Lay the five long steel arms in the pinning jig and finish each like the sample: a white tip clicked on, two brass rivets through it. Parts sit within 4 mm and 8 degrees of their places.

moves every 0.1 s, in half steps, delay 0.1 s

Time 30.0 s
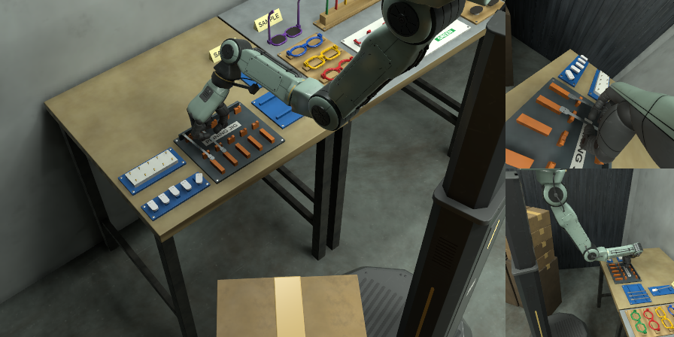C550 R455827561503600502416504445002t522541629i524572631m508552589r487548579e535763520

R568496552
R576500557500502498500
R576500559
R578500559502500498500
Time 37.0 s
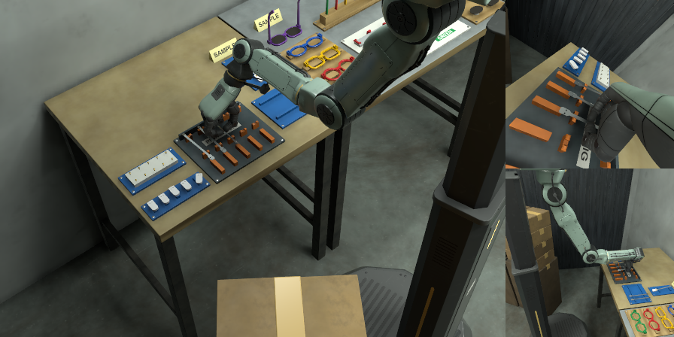C550 R461832567504600502414504450000t522545628i525566630m508553578r487551570e539764521

Rt500494501m500499507r500499506
Rt500497500m500500507r500499507
Rt500501500m499500507r500499506
Rr500499504
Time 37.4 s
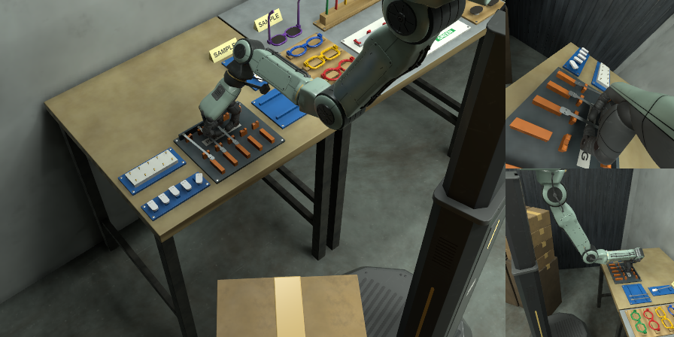C550 R461832567504600502414504450004t522539628i524571630m508552585r487549576e539764521

Ri499502501m500500503
Rm500500502
Ri499503501r500500501
R498498498
R500486500
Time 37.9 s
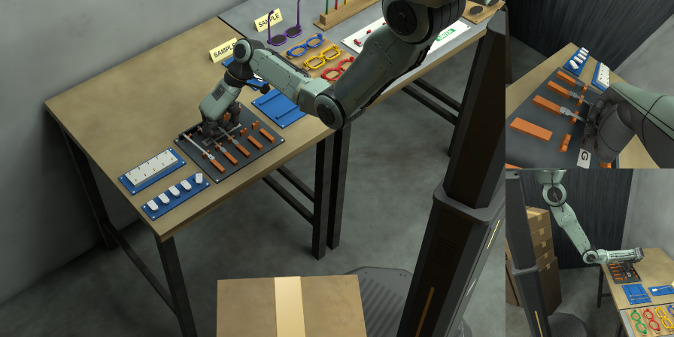C550 R461832567504600502414504450002t522541628i524571630m508552589r487548579e539764521

R504474502
R521472517i500500501
R543478531500498500500i500499500
R562488546
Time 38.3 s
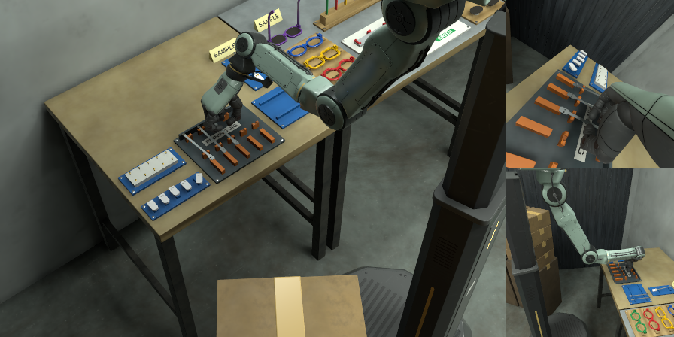C550 R464827569504600502414504450003t522541628i524574631m508552589r487548580e540765521

R576496557500498498500i500499499
R584500561
R584502563
R584500563500498498500
